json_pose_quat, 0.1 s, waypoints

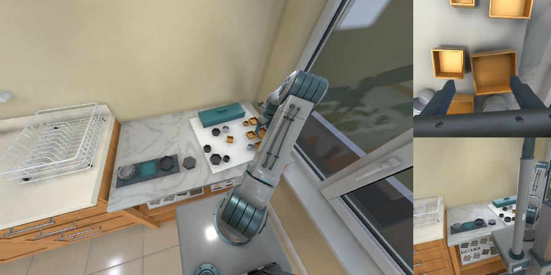R 492 -382 75, 0 -1 -100, 23 -97 1, 83. Base. Head -15 51. Camera -3 129 736, 61 -17 -77, -26 -96 0
{"arm": {"position": [0.492, -0.382, 0.075], "rotation": [0.003, 0.993, 0.115, 0.000], "gripper": 0.083}, "base": [0.000, 0.000, 0.000], "head": [-0.267, 0.882]}

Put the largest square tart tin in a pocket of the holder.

{"arm": {"position": [0.495, -0.405, 0.070], "rotation": [0.007, 0.992, 0.127, -0.002]}, "base": [0.000, 0.000, -0.001], "head": [-0.252, 0.875]}
